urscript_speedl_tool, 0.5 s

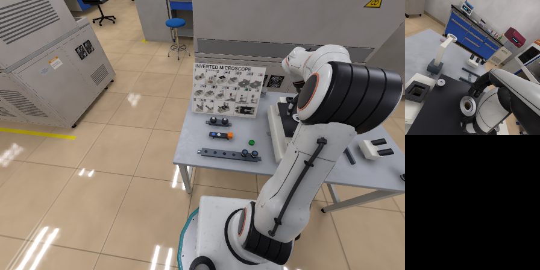R 495 543 525, 1 100 -1, 92 -2 -38, 70, tips 21 19 177, 34 111 178, 9 111 178, -14 57 93, -30 56 84. Base. Camera 1435, 0 80 60, 100 0 0

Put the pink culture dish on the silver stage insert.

speedl(in_tool([-0.001, 0.002, -0.054, 0.00, 0.00, 0.00]), a=5)
rq_move(129)
set_thumb([0.000, 0.003, 0.000])
set_index([0.000, 0.000, 0.000])
set_middle([0.000, 0.000, 0.000])
set_ring([0.000, 0.000, 0.000])
set_little([0.000, 0.000, 0.000])
set_base([0.000, 0.000, 0.000])
